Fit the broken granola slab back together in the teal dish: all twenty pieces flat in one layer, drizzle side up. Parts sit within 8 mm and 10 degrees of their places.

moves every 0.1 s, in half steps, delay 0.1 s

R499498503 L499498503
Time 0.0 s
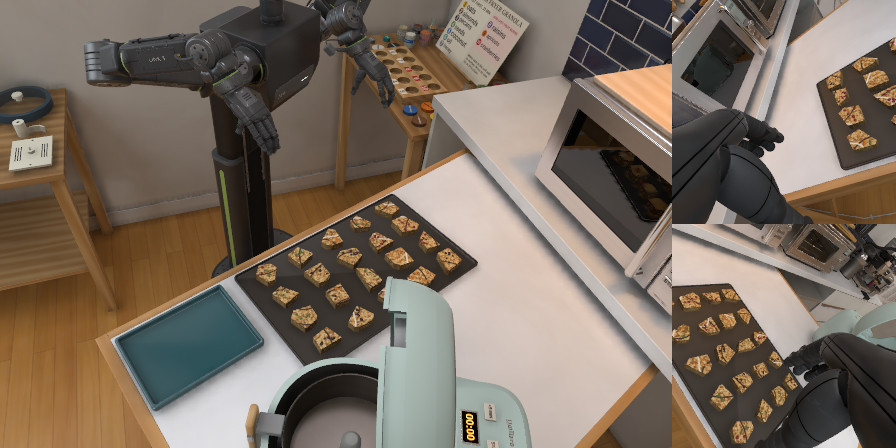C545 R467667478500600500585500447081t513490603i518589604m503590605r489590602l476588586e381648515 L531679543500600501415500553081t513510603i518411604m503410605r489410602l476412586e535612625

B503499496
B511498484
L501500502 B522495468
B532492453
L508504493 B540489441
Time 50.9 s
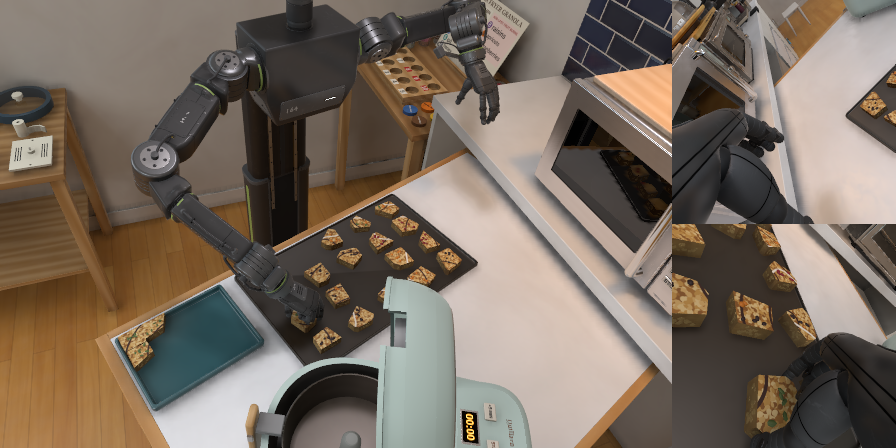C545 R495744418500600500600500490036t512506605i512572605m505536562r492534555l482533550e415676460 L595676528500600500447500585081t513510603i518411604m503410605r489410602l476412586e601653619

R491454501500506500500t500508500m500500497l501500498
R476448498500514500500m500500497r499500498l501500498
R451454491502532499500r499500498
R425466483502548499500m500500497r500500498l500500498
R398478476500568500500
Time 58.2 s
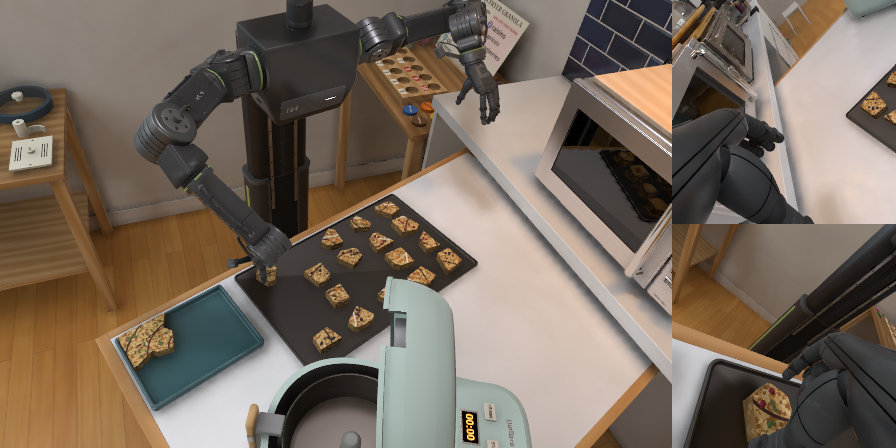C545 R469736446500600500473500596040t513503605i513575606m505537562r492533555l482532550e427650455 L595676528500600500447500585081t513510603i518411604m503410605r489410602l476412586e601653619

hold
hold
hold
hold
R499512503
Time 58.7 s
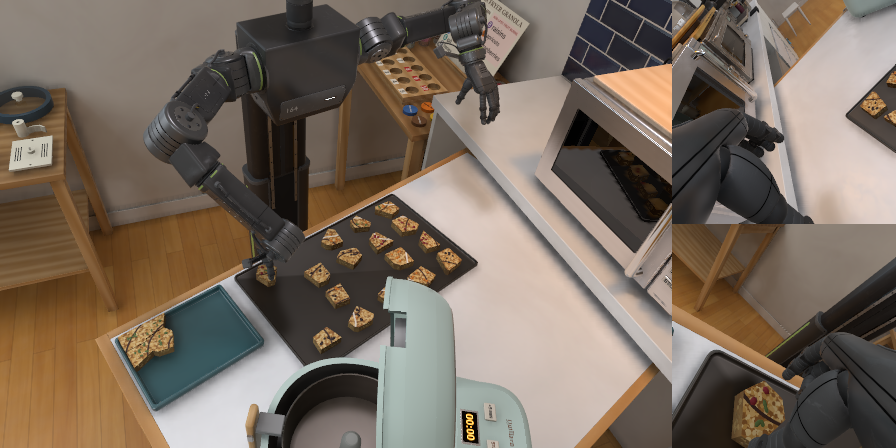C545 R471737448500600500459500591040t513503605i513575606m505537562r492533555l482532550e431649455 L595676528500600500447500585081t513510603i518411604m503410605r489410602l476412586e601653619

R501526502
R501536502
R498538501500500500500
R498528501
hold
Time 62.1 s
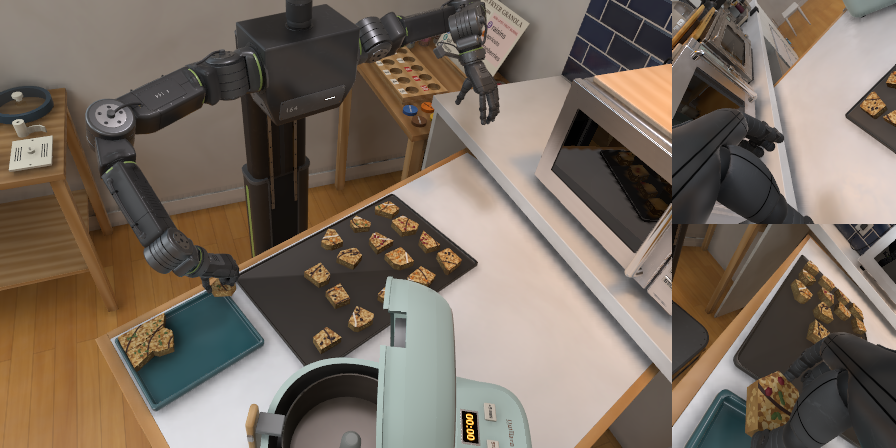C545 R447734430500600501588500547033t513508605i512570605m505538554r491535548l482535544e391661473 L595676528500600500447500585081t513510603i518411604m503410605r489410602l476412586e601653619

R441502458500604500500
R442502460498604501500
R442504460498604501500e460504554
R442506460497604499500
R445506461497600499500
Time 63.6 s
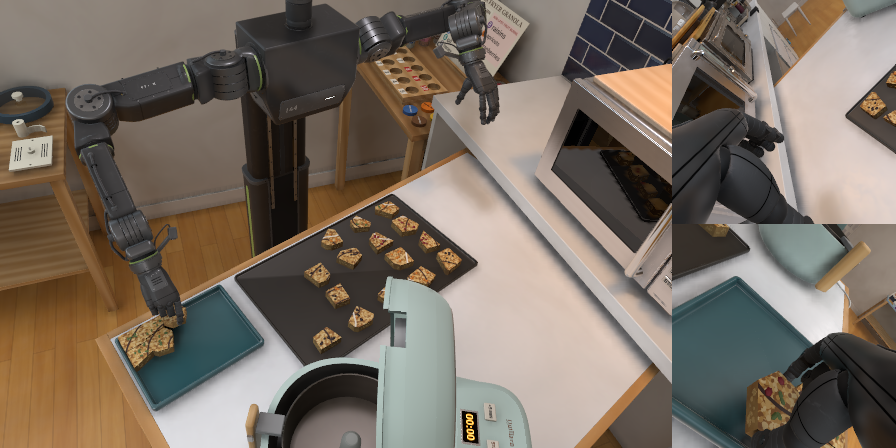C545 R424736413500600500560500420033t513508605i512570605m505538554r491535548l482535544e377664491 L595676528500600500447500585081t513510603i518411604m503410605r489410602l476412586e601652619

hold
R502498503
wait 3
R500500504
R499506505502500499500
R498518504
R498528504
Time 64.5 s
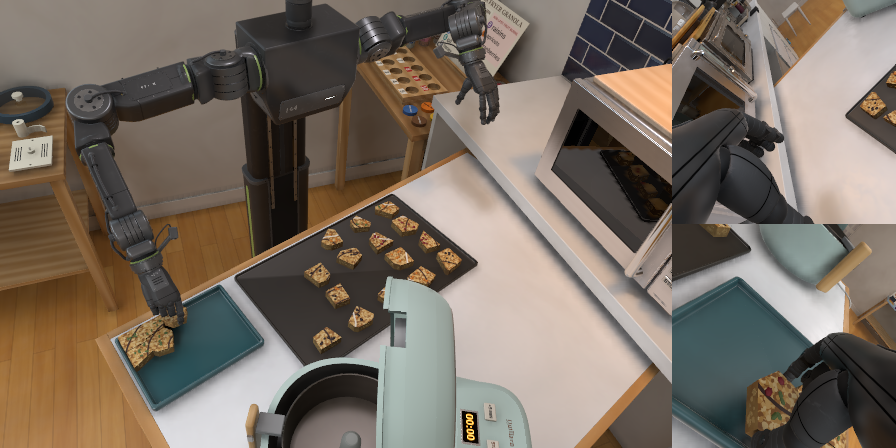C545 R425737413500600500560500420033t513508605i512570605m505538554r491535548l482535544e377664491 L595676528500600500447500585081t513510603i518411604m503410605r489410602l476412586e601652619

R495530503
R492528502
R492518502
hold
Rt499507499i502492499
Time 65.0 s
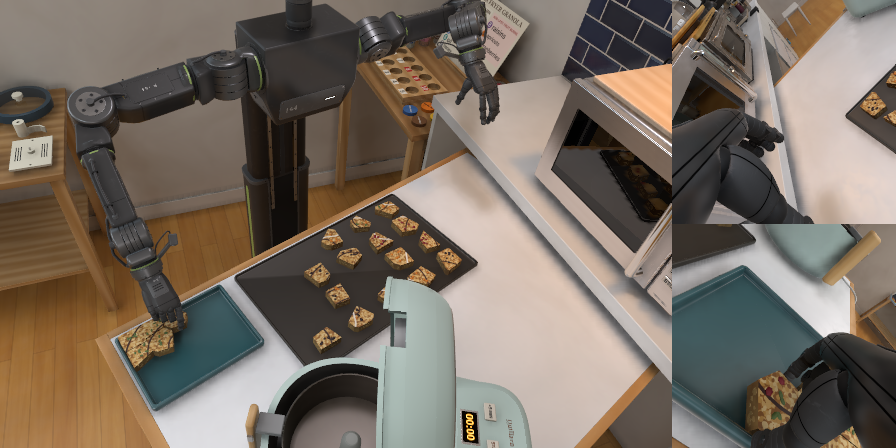C545 R424742413501600501560500420033t513508605i512570605m505538554r491535548l482535544e378664489 L595676528500600500447500585081t513510603i518411604m503410605r489410602l476412586e601652619

hold
hold
hold
R498498504500502500500
hold
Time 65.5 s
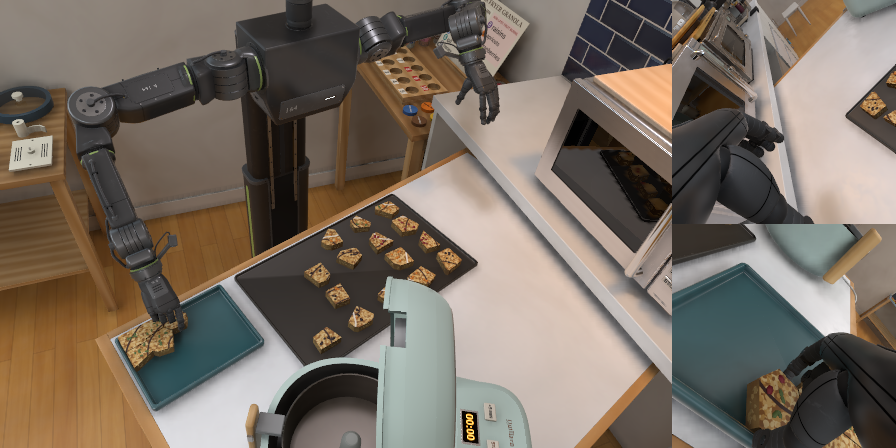C545 R423743413501600501560500420033t512509604i514571605m505538554r491535548l482535544e378664489 L595676528500600500447500585081t513510603i518411604m503410605r489410602l476412586e601653619

hold
hold
hold
Rt500502500i500496500
Rt500499500i500499500
Ri500501500
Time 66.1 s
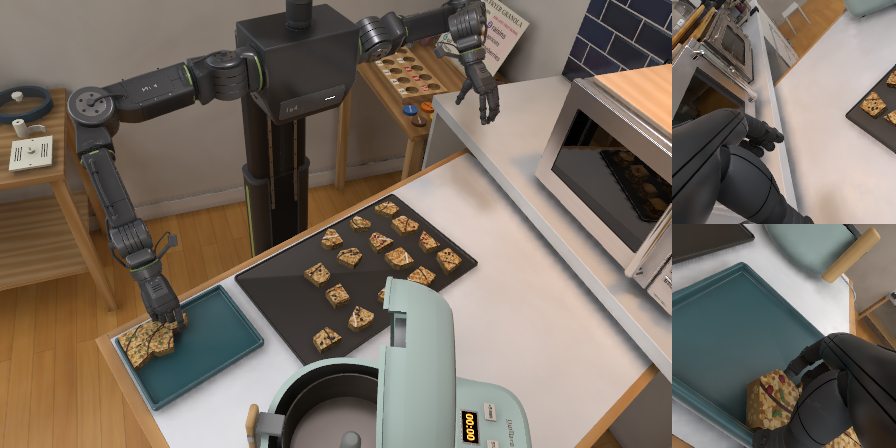C545 R423743413501600501559500419033t513509604i513572605m505538554r491535548l482535544e378664489 L595676528500600500447500585081t513510603i518411604m503410605r489410602l476412586e601653619

Rt500498500i500501500
Rt500497500i500501500
Rt500497500i500502500
R499498503t500497500i501502500
hold
Rt500498500i500501500m500499502r500500502l500500501
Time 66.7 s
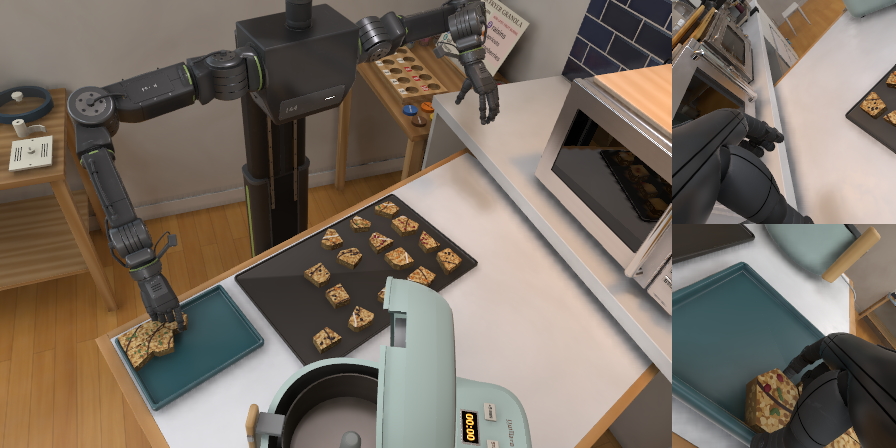C545 R423743413501600501559500420038t512506604i513575605m505538554r491535548l482535544e378664489 L595676528500600500447500585081t513510603i518411604m503410605r489410602l476412586e601653619

Ri499499500m500499505r500499504
R499492503m500500505l501498503
R499478503m500500505r500500503l501498503
R507464508m500500504r500500502l500499502
R520454518498498501500r500500502l500500501
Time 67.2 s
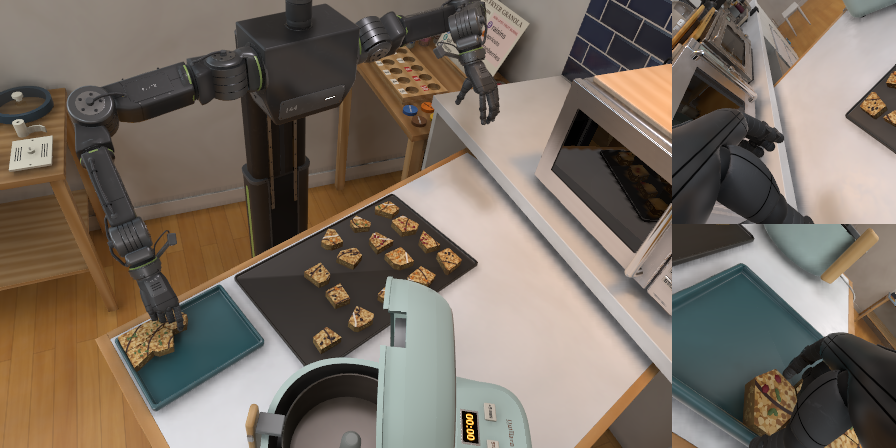C545 R423741413501600501559500419040t512504604i513575605m505537560r491534553l482533547e377664490 L595676528500600500447500585081t513510603i518411604m503410605r489410602l476412586e601652619

R542458536500494500500l500500501
R565468552500490500500r500500502l500500501
R589480569500488500500l500500501
R609486584500484500500l500500501
R624488594500482500500l501500501
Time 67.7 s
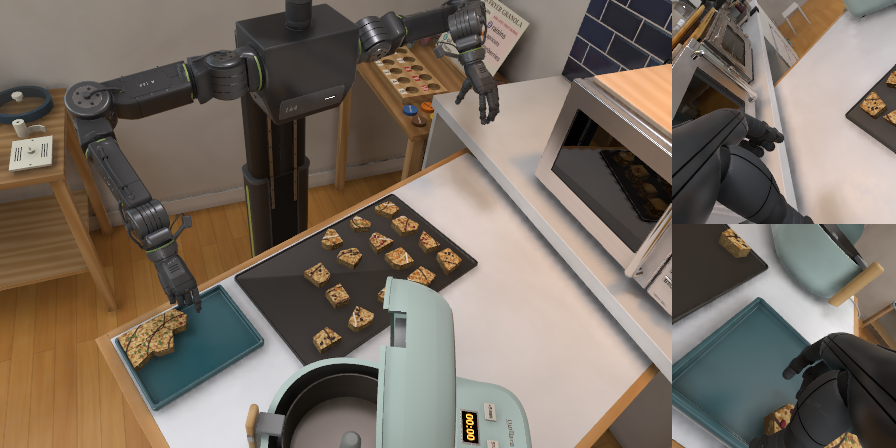C545 R432735420500600500563500422040t512504604i513575605m505537562r491534555l482533548e375663493 L595676528500600500447500585081t513510603i518411604m503410605r489410602l476412586e601652619

R631490602500482500500
R633492605502482499500
R633494605501480497500l500500501
R633496605501480497500
R635498604501480497500
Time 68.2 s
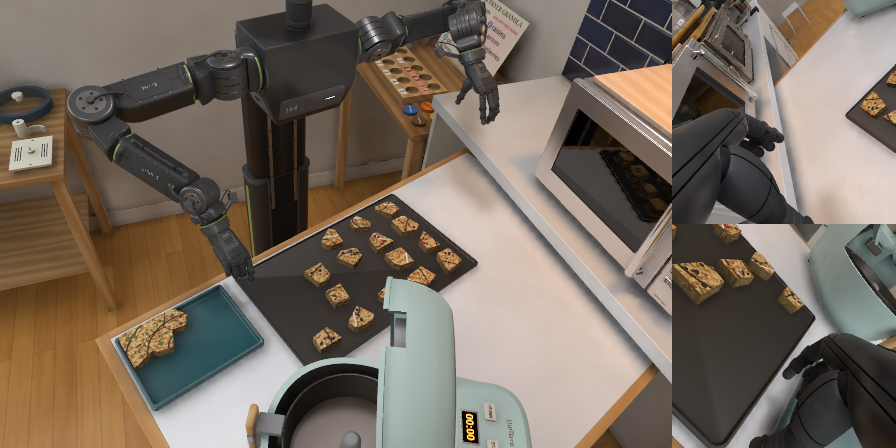C545 R457733439499600500571500430040t512504604i513575605m505537562r491534555l482533550e378663488 L595676528500600500447500585081t513510603i518411604m503410605r489410602l476412586e601652619

R635500604500480500500e578502408
R635500604500480500500e596498398
R632502604500482500500
R632502604499482498500
R630504605502482499500
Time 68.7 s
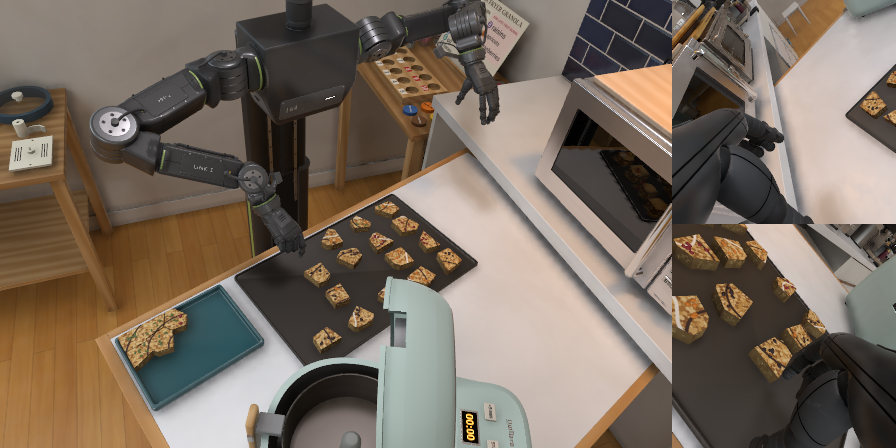C545 R486734461499600500581500441040t512504604i513575605m505537562r491534556l482533550e394664471 L595676528500600500447500585081t513510603i518411604m503410605r489410602l476412586e601652619

R631506606501480497500
R631508606502480499500e676530437
R633510605499480498500e682530452
R627510599499482498500e680528471
R614510593499484498500
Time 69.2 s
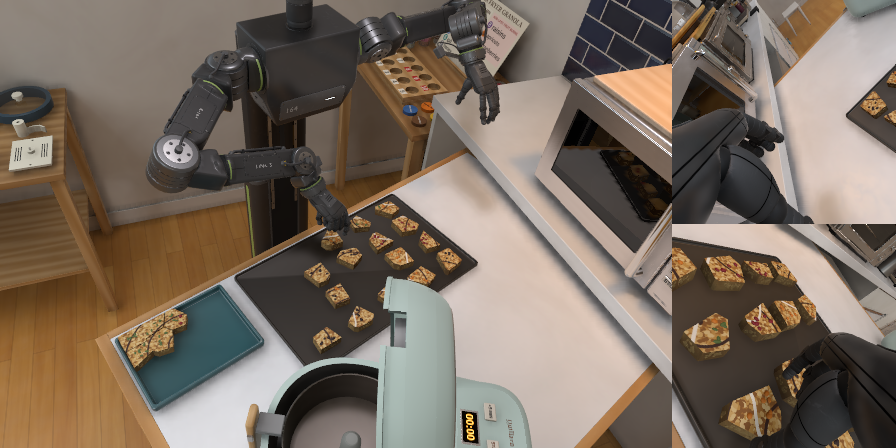C545 R513735481499600500588501452040t512504604i513575605m505537562r491534556l482533550e426668455 L595676528500600500447500585081t513510603i518411604m503410605r489410602l476412586e601653619

R596510578502486499500
R572510560502488499500
R546506540
R523504524
R508502509
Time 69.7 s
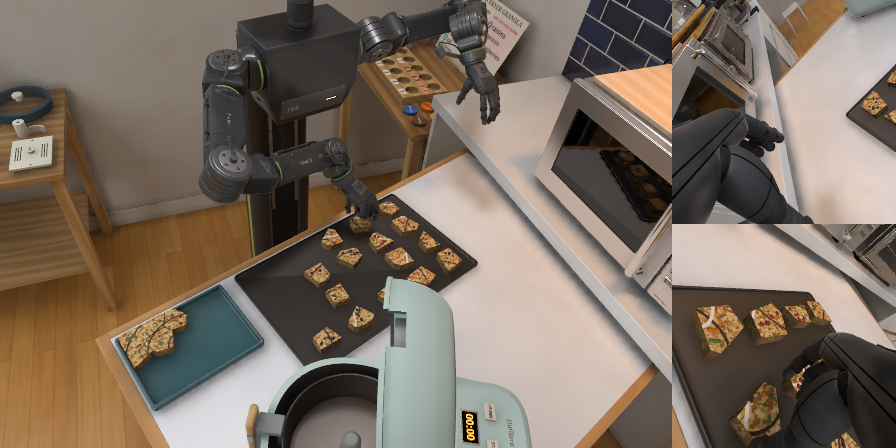C545 R529737494499600500591501459040t512504604i513575605m505537562r491534556l482533550e452674455 L595676528500600500447500585081t513510603i518411604m503410605r489410602l476412586e601653619

hold
hold
R498498501
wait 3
R495498499
hold
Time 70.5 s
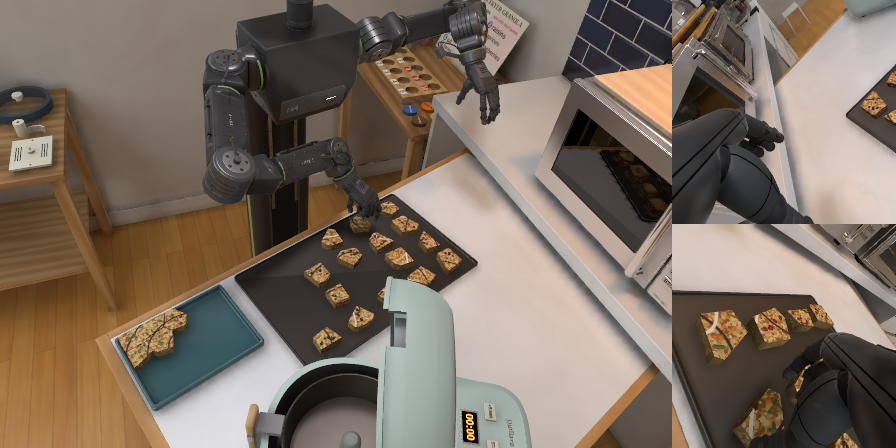C545 R531737495500600500592500460040t512504604i513575605m505537562r491534556l482533550e454674455 L595676528500600500447500585081t513510603i518411604m503410605r489410602l476412586e601653619

hold
hold
hold
R496512500
R495526499497500499500e501512502
R495536499e502518503
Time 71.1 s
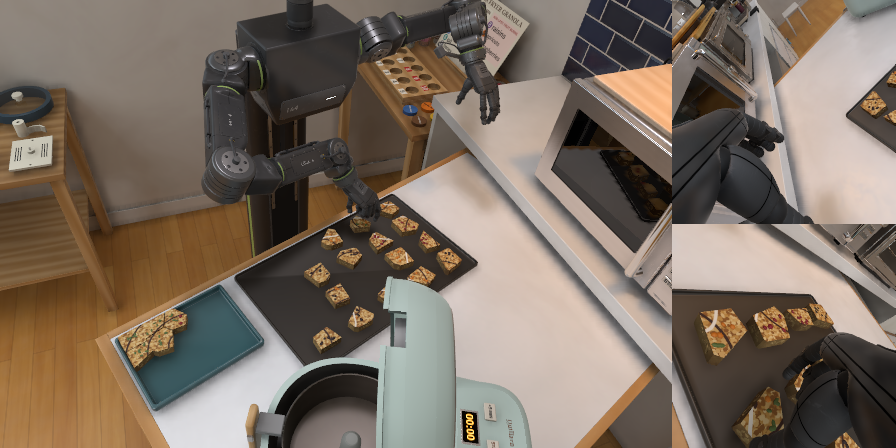C545 R530738495500600500592500460040t512504604i513575605m505537562r491534556l482533550e453675455 L595676528500600500447500585081t513510603i518411604m503410605r489410602l476412586e601653619

R496538500
R498526501
hold
hold
R496502500
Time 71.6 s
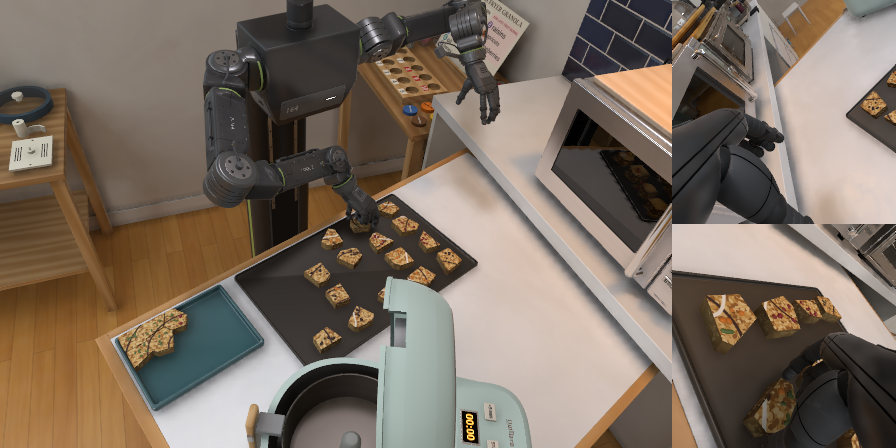C545 R530744495500600499592500460040t512504604i513575605m505537562r491534556l482533550e454678456 L595676528500600500447500585081t513510603i518411604m503410605r489410602l476412586e601653619

hold
hold
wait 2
Rt500505500i499493500
hold
Ri500493500
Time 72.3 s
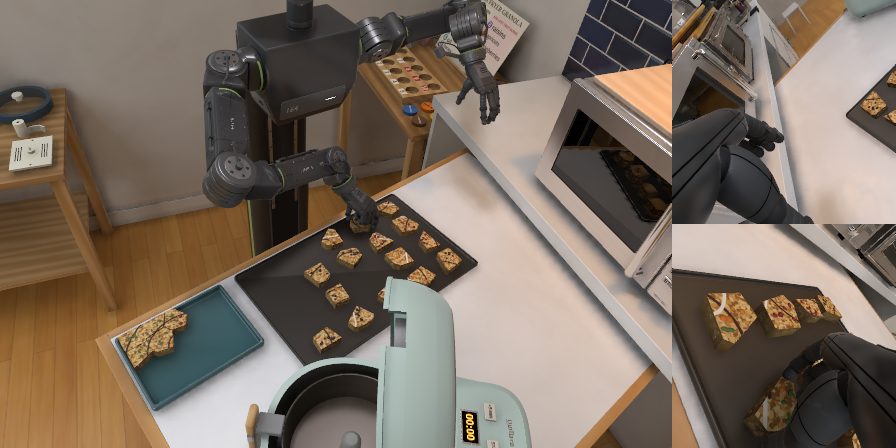C545 R530744495500600499592500460038t512504604i513574605m505537562r491534556l482533550e454678456 L595676528500600500447500585081t513510603i518411604m503410605r489410602l476412586e601653619

Rt500504500i500495500
Rt500500501i500498500
Rt501505500i501494500m500500499r500500499l500500499
Rt501507500i501493500m500500497r500500497l501500498
Rt501508499i501493500
R498488501t500508499i500492499m500500497l501500498
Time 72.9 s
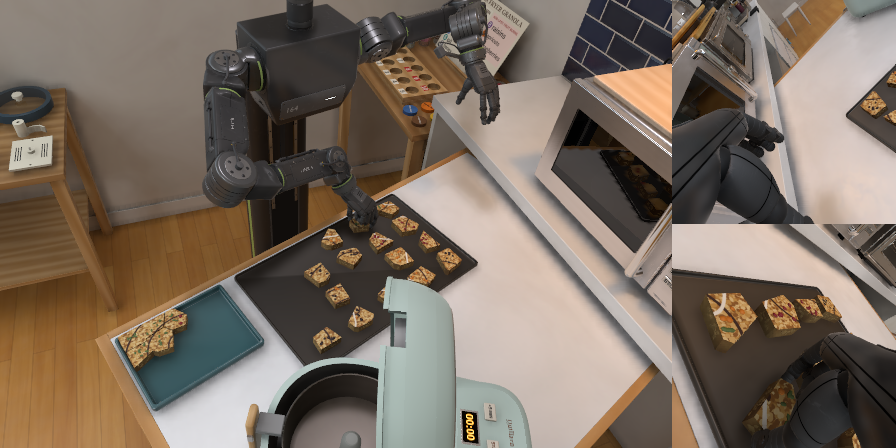C545 R530744495500600499592500460031t513508605i513567605m505537561r491534554l482533549e454678456 L595676528500600500447500585081t513510603i518411604m503410605r489410602l476412586e601653619

R498472501m500500497r500500498l500500498
R490456494500502500500r500500498l500500498
R478448483500508500500m500500497r500500498l500500498
R459454466500516500500e451464487
R437468444500526500500t500508500m500500498r500500498l500501498e428470491
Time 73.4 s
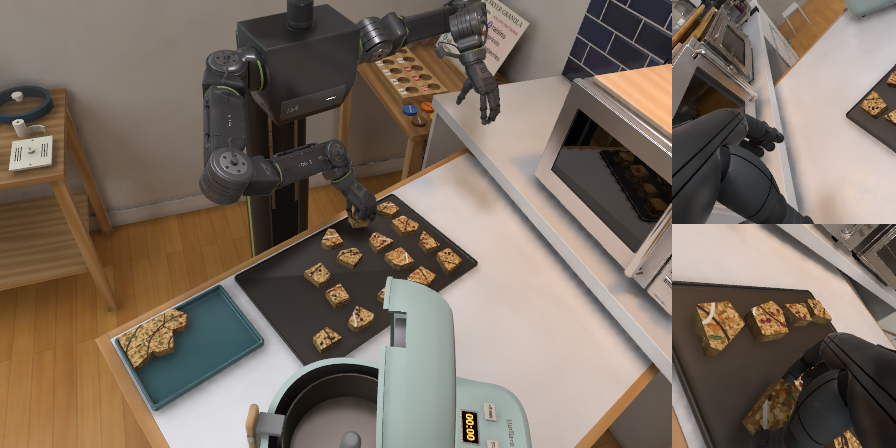C545 R529738493500600499591500458031t513508604i512566605m505537556r492534551l482533546e452675455 L595676528500600500447500585081t513510603i518411604m503410605r489410602l476412586e601653619

R416482424500536500500e399476494
R396488405500544500500e375482504
R385492394500550500500e362482513
R377492389500552500500r500501499l500501499e357480525
R375494385500554500500e359480536
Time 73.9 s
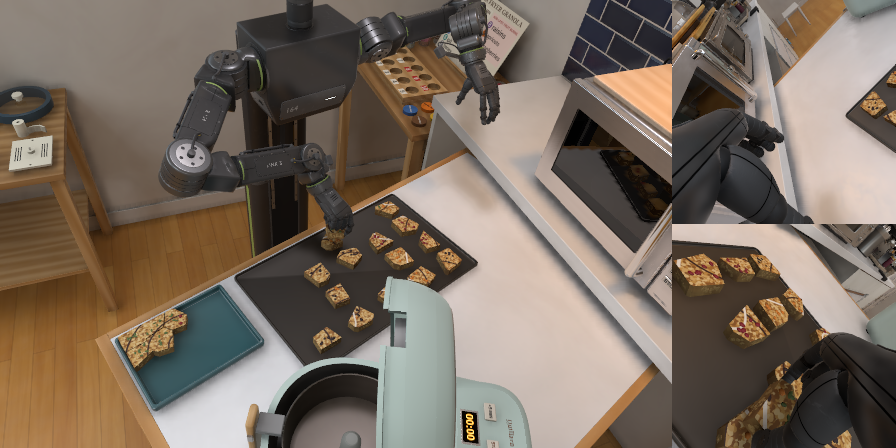C545 R511734476500600500577500436031t513508605i512566605m505537554r492534549l482534544e432670454 L595676528500600500447500585081t513510603i518411604m503410605r489410602l476412586e601653619

R375496385500556500500e368482544
R374498383498556501500e377484551
R374498383498556501500e391484554
R374500383499554503500e402482555
R374500383499554503500
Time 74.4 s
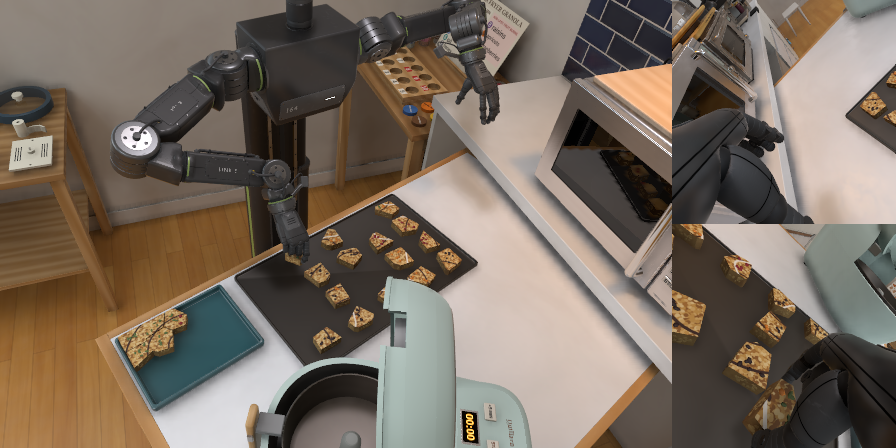C545 R490734456500600500551500414031t513508605i512566605m505537554r492535548l482535544e406667463 L595676528500600500447500585081t513510603i518411604m503410605r489410602l476412586e601653619

R375502385498554501500
R375502385498556501500
R374502383498556501500
R374504383500556500500
R374504383500554500500
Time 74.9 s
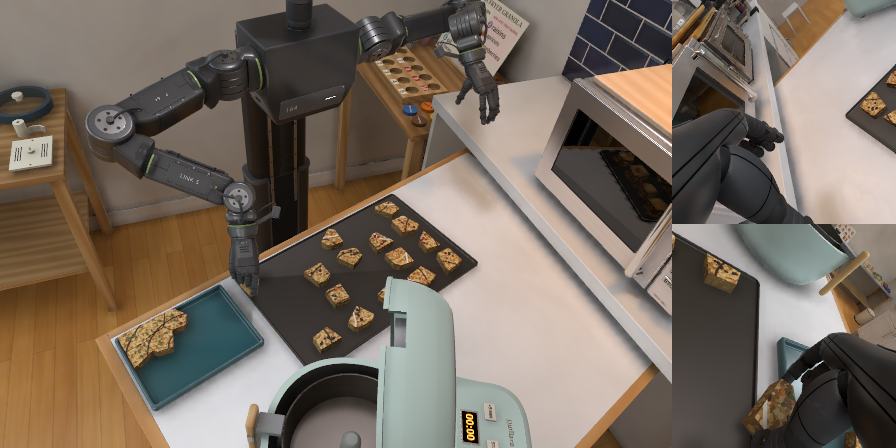C545 R463734430500600500512500401031t513508605i512566605m505537554r492535548l482535544e392664473 L595676528500600500447500585081t513510603i518411604m503410605r489410602l476412586e601653619

R375506385498554501500
R381506391498552501500
R391506399498548501500
R410506416498542501500
R430506435498532501500e513498486
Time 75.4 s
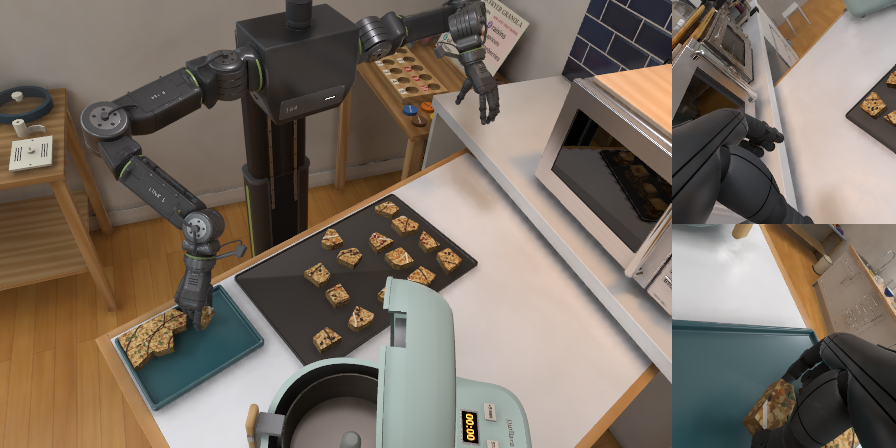C545 R439736408500600501477501403031t513508605i512566605m505537554r492535548l482535544e389664476 L595676528500600500447500585081t513510603i518411604m503410605r489410602l476412586e601653619

R453504455498522501500e516496484
hold
hold
R497498499
hold
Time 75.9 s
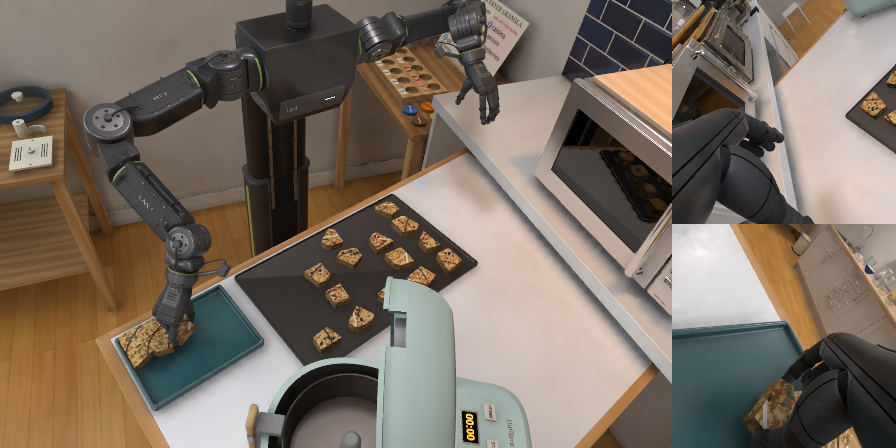C545 R432737400500600500465500406031t513508605i512566605m505537554r492535548l482535544e391664474 L595676528500600500447500585081t513510603i518411604m503410605r489410602l476412586e601653619

R499498503498500501500
hold
hold
hold
R501502502501500502500
R501506502499500503500
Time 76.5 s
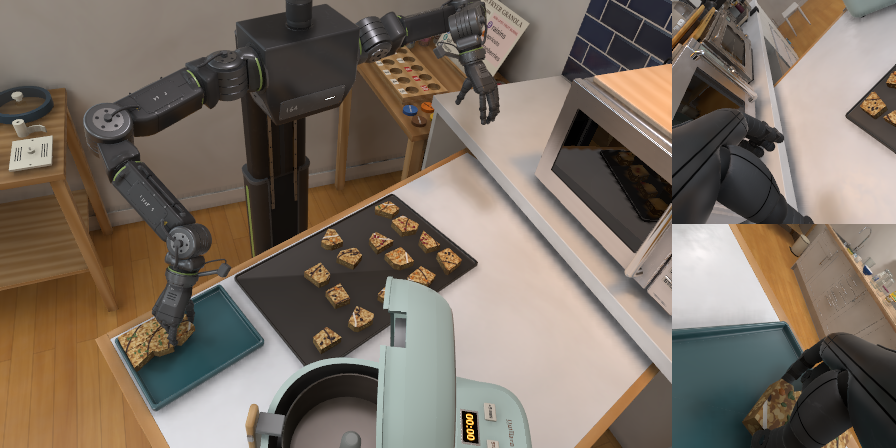C545 R432737400499600500465500406031t513508605i512566605m505537554r492535548l482535544e391664474 L595676528500600500447500585081t513510603i518411604m503410605r489410602l476412586e601653619

R500518500
R500528500
R497534502
R494530506500498500500
R492520507
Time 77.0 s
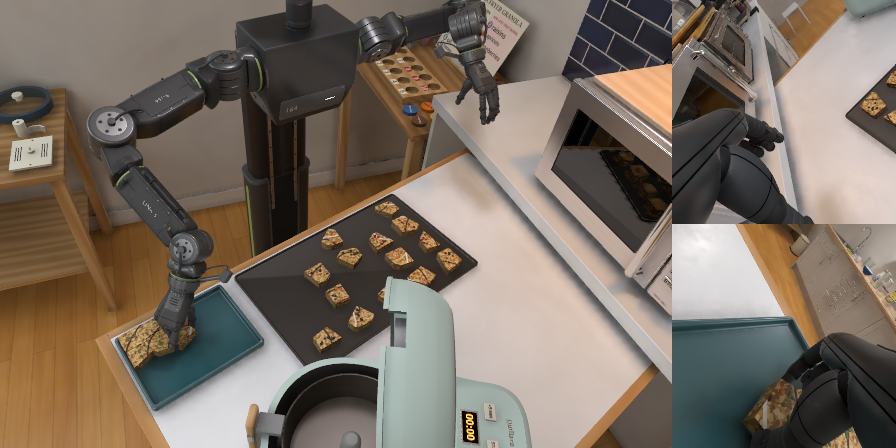C545 R432741400498600500465499406031t513508605i512566605m505537554r492535548l482535544e392665472 L595676528500600500447500585081t513510603i518411604m503410605r489410602l476412586e601653619

hold
hold
hold
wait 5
R502498503t500504500i501496500
Rt499500500i500499500
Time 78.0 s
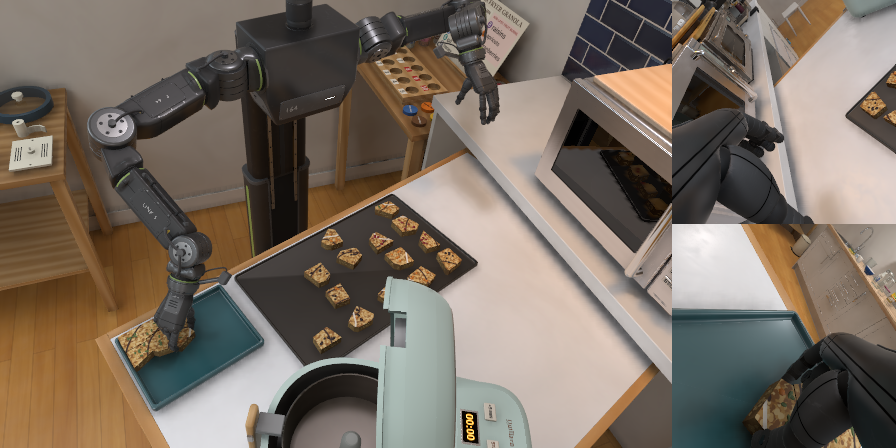C545 R431743401498600500466499406031t513508605i512566605m505537554r492535548l482535544e392665472 L595676528500600500447500585081t513510603i518411604m503410605r489410602l476412586e601653619

Rt500499500i500501500
Rt500498500i500502500
Rt501498500i500502500
Rt500497500i500503500
Rt500498500i500503500
Rt500501500i500504500m500500504r500499502l501498502
R498492501t500501500m500500505r500498503l500499502
R498478501m500500505r500499505l500499505
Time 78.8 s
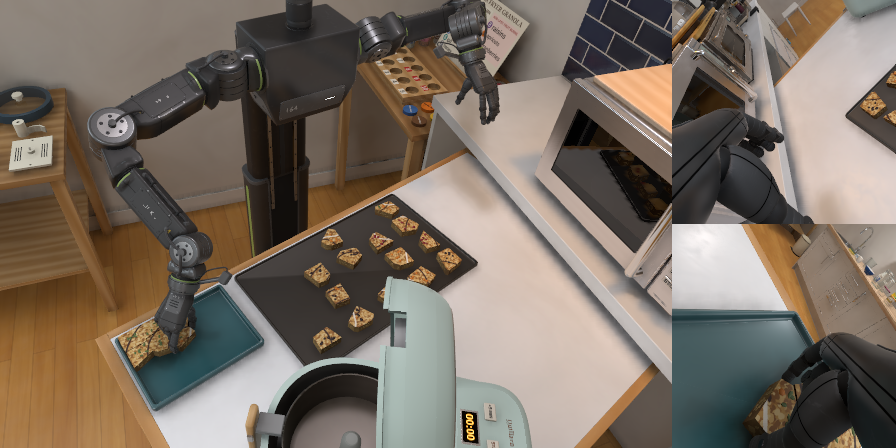C545 R431743401498600500466499406037t513504605i512572605m505537555r492535549l482534544e392665472 L595676528500600500447500585081t513510603i518411604m503410605r489410602l476412586e601653619

R505466509500498500500m500500504
R518456519500496500500m500500503r500501503
R538458538500490500500r500500502l501499502
R558468556500484500500l500500501
R581478576500478500500r500500501l500500501
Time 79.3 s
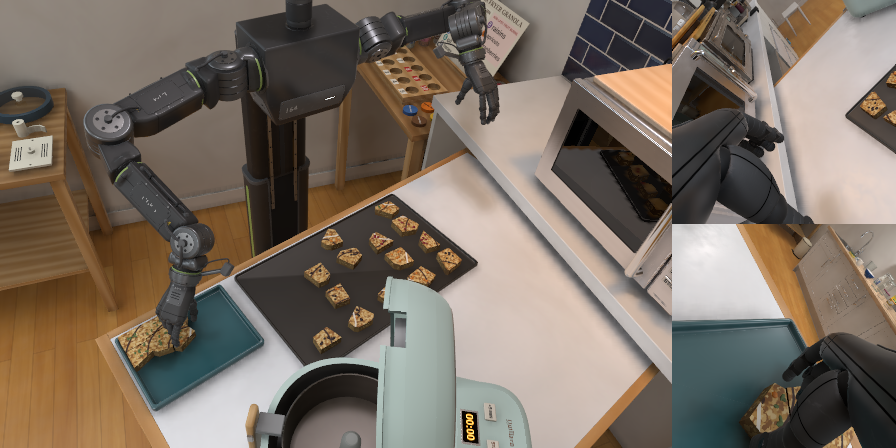C545 R433738403498600500468499405037t513505605i512573605m505537562r492534554l482533549e390664474 L595676528500600500447500585081t513510603i518411604m503410605r489410602l476412586e601653619

R600486592500474500500
R612490606502472499500
R621492612502470499500e525502476
R623492616502468499500e535500468
R623494616502468499500e550502459
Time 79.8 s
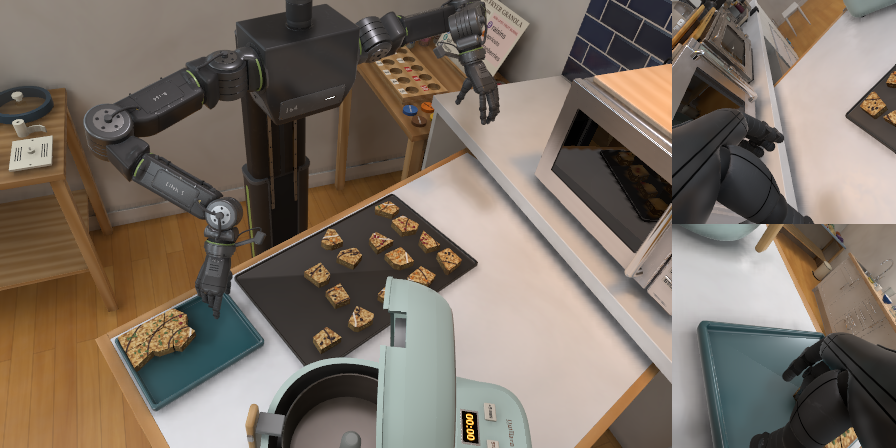C545 R450734418498600499482499402037t513505605i512573605m505537562r492534555l482533550e391664473 L595676528500600500447500585081t513510603i518411604m503410605r489410602l476412586e601653619

R623494616502468499500e561506453
R621496617502468499500e576510449
R623498616502466499500e599494440
R624498618502466499500e627468433
R622498614502468499500e655442433 Le500500500
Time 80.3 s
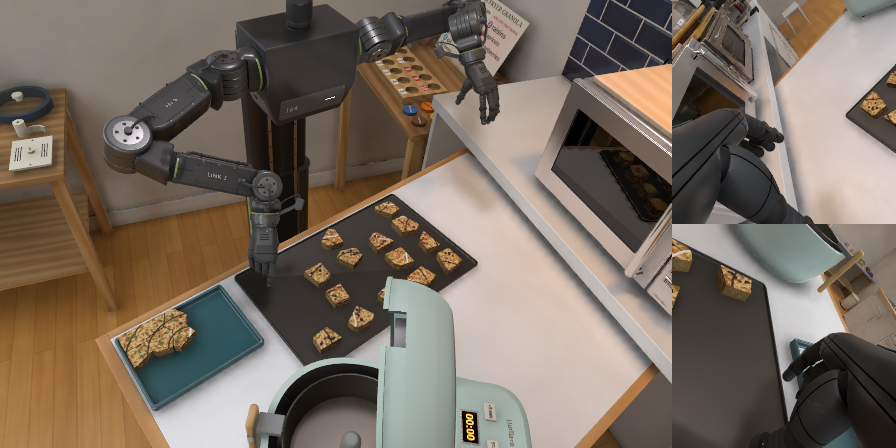C545 R477733443498600499506499400037t513505605i512573605m505537562r492534555l482533550e404665464 L595676528500600500447500585081t513510603i518411604m503410605r489410602l476412586e601653619

R619498613502468499500e674434445
R619500613502468499500e687432460
R618500612500468500500e695446481
R618502614500468500500e700446502
R619504616502468499500e706440528
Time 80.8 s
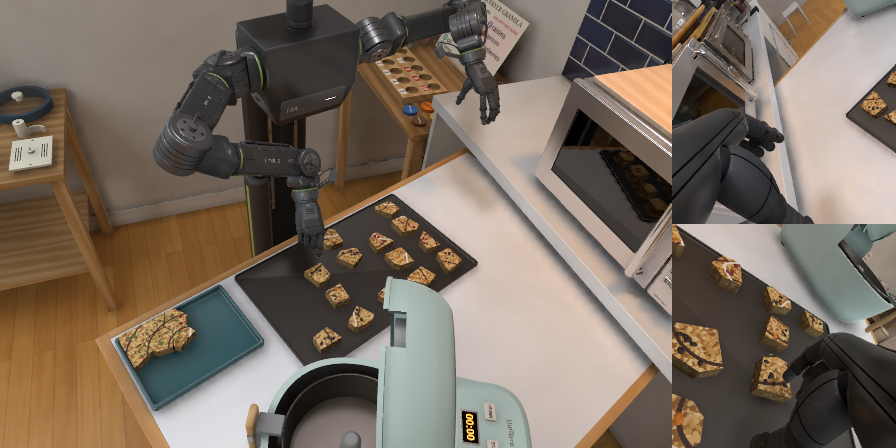C545 R502733465500600499528499404037t513505605i512573605m505537562r492534555l482533550e438654453 L595676528500600500447500585081t513510603i518411604m503410605r489410602l476412586e601653619

R619504613502468499500e702436553
R619504613502468499500e682456566
R619506613502468499500e652486566
R620508615502468499500e632512567
R613508610502468499500e605538557
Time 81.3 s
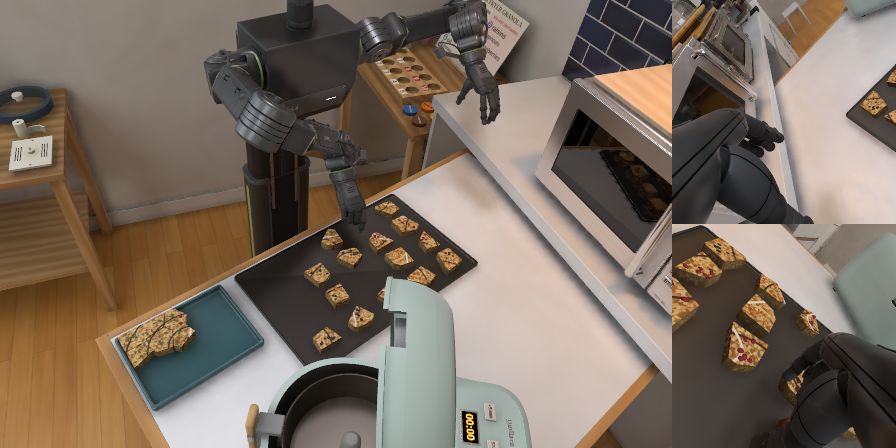C545 R526735487499600499548500412037t513505605i512573605m505537562r492534555l482533550e476645462 L595676528500600500447500585081t513510603i518411604m503410605r489410602l476412586e601653619

R602510600502470499500e577566541
R586508584502476499500e549584525
R567508563501482497500e529584513
R543506542501488497500e518562511
R522502522
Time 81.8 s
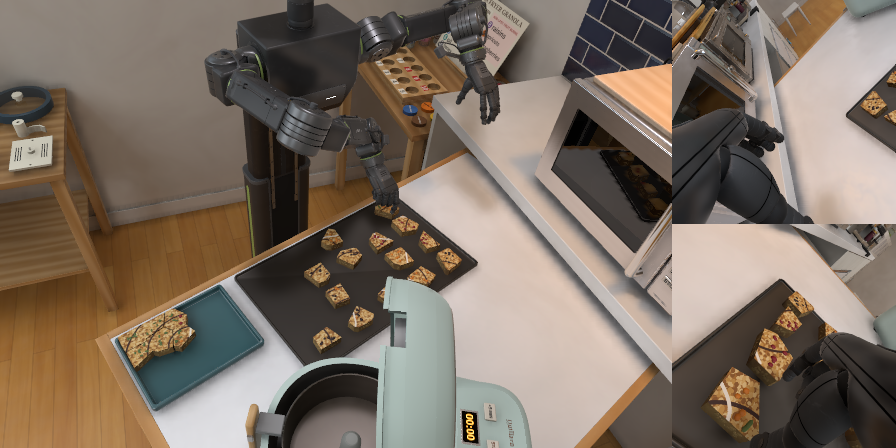C545 R546737506499600500563500423037t513505605i512573605m505537562r492534555l482533550e492656471 L595676528500600500447500585081t513510603i518411604m503410605r489410602l476412586e601652619

R508500509
hold
hold
hold
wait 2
R496500500
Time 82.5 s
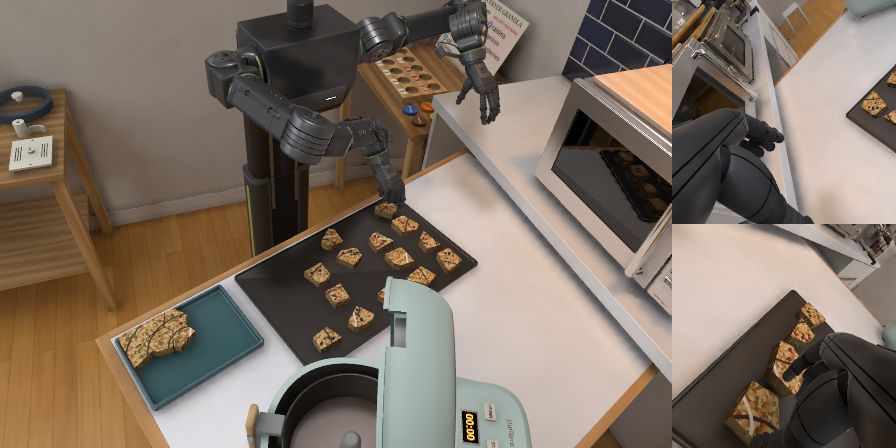C545 R550737509500600500566500424037t513505605i512573605m505537562r492534555l482533550e493660472 L595676528500600500447500585081t513510603i518411604m503410605r489410602l476412586e601653619

R495500499
hold
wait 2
R496510500
R497522502500498500500e496526498
R497534502
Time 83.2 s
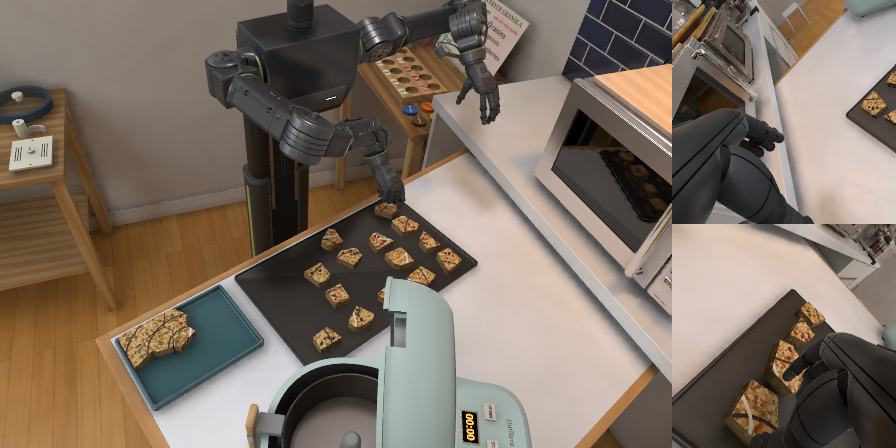C545 R549737508500600500566500425037t513505605i512573605m505537562r492534555l482533550e493661471 L595676528500600500447500585081t513510603i518411604m503410605r489410602l476412586e601653619

R496536500
R496528500
hold
hold
hold
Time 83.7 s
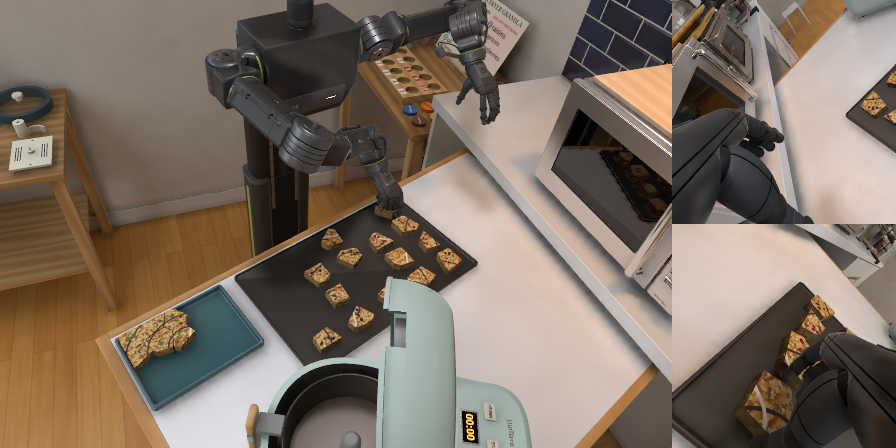C545 R549743508500600500566500425037t513505605i512573605m505537562r492534555l482533550e493666471 L595676528500600500447500585081t513510603i518411604m503410605r489410602l476412586e601652619

hold
Rt500502500i500496500
Rt500504500i500494500
hold
Rt500504500i500495500
Rt500503500i500495500
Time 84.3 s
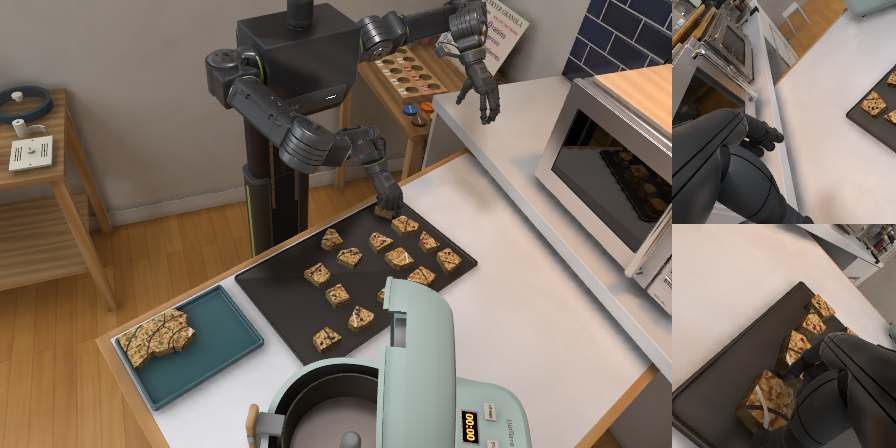C545 R549744508500600500566500425031t513509605i512568605m505537562r492534555l482533550e493666471 L595676528500600500447500585081t513510603i518411604m503410605r489410602l476412586e601652619

Rt500504500i500495500
Rt500502500i501498500
Rt500507499i501494499m500500498r500500498l501500499
R497496502i501493499m500500497l501500498
R497482502t501508499i501492499r500500497
R495464499500502500500t501508499m500500497l500500498e501468497
